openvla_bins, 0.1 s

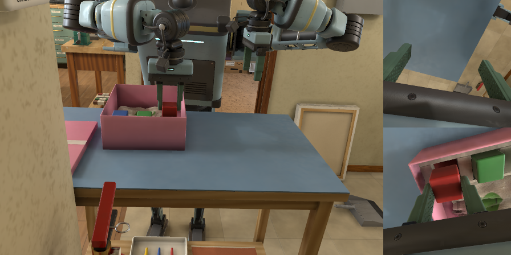R -59 -60 853, -5 90 44, -100 -2 -8, 39. L 184 -172 967, -5 90 43, -14 -43 89, 101. Base. Camera 434, 5 -90 -43

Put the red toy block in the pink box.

128 130 129 128 128 128 65 128 128 128 128 128 128 234 128 128 128
